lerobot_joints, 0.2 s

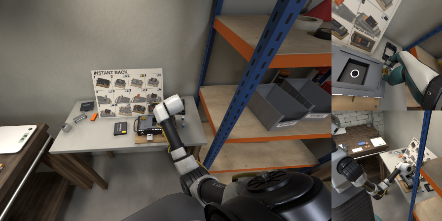R joints 20 2 94 -18 -82 34, 527 -303 940, 1 1 -100, 81 -59 0, 13, tips 15 33 124, 24 61 125, 6 61 125, -10 41 56, -22 41 51. Torso joints 433. Base. Head -26 46. Camera 66 -38 1537, 63 -30 -72, -44 -90 0
{"j1.pos": 19.5, "j2.pos": 2.4, "j3.pos": 94.0, "j4.pos": -18.1, "j5.pos": -82.1, "j6.pos": 33.7, "grip.pos": 14, "thumb_x.pos": 14.6, "thumb_y.pos": 33.0, "thumb_z.pos": 124.0, "index_x.pos": 23.6, "index_y.pos": 61.2, "index_z.pos": 125.3, "middle_x.pos": 5.6, "middle_y.pos": 61.0, "middle_z.pos": 124.8, "ring_x.pos": -9.6, "ring_y.pos": 41.4, "ring_z.pos": 56.3, "little_x.pos": -21.8, "little_y.pos": 41.4, "little_z.pos": 50.7, "t1.pos": 432.6, "forward.pos": 0.0, "left.pos": 0.0, "turn_left.pos": 0.0, "pan.pos": -25.8, "tilt.pos": 45.7}

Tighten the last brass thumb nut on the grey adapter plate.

{"j1.pos": 25.5, "j2.pos": -2.7, "j3.pos": 82.6, "j4.pos": -35.3, "j5.pos": -90.0, "j6.pos": 59.2, "grip.pos": 1, "thumb_x.pos": 17.7, "thumb_y.pos": 49.1, "thumb_z.pos": 119.0, "index_x.pos": 22.0, "index_y.pos": 52.9, "index_z.pos": 122.9, "middle_x.pos": 5.5, "middle_y.pos": 53.9, "middle_z.pos": 121.9, "ring_x.pos": -10.2, "ring_y.pos": 42.5, "ring_z.pos": 55.8, "little_x.pos": -21.5, "little_y.pos": 41.5, "little_z.pos": 50.5, "t1.pos": 432.6, "forward.pos": 0.0, "left.pos": 0.0, "turn_left.pos": 0.0, "pan.pos": -25.8, "tilt.pos": 45.7}
